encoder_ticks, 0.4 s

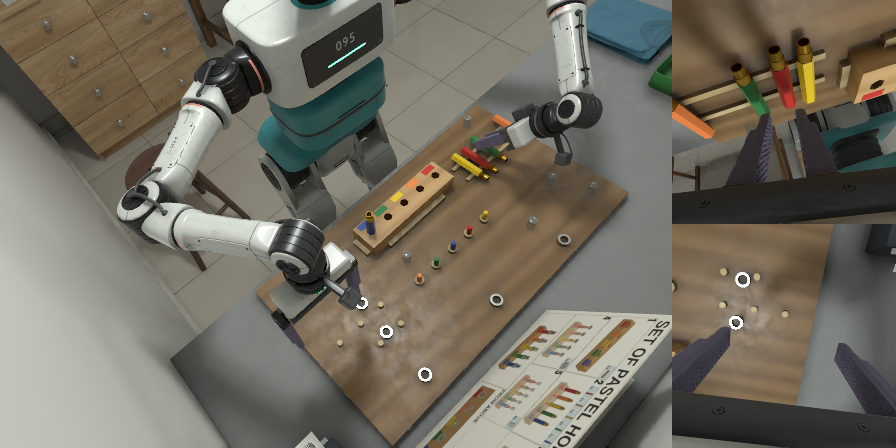R joints 91 58 -78 89 -90 102 -152, 494 -358 174, 0 0 -100, 6 -100 0, 128. L joints 101 34 -123 79 135 -95 30, 373 210 89, -65 -12 -75, -1 -99 16, 29. Torso joints 338. Base. Camera 809 -448 970, -48 24 -84, 62 77 -14
3079,2703,1159,3057,1023,3212,315,128,3196,2432,647,2946,3588,970,2385,29,338,0,0,2048

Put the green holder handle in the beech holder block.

3079,2703,1159,3057,1024,3212,315,128,3170,2403,613,2873,3579,914,2431,29,339,0,0,2048
